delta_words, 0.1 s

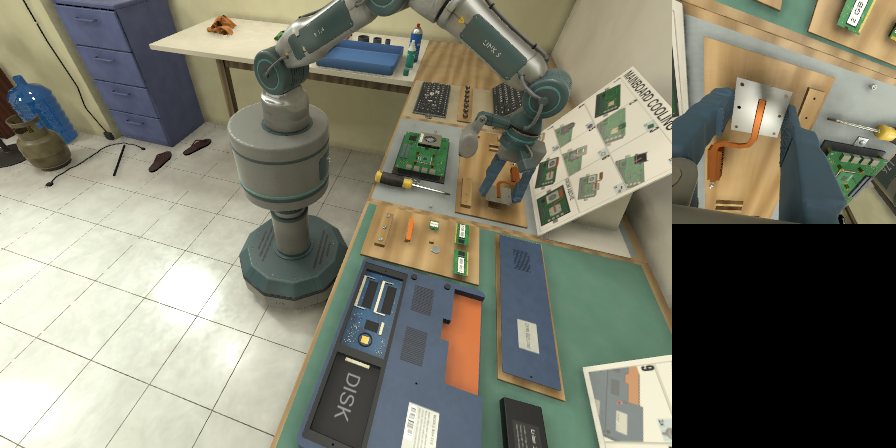R 387 495 605, -9 100 4, -94 -10 32, 59. Base. Camera 1360, 1 72 70, 100 -2 0

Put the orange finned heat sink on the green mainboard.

R up 2 near 1 tipaway 0 close 6 B500500500
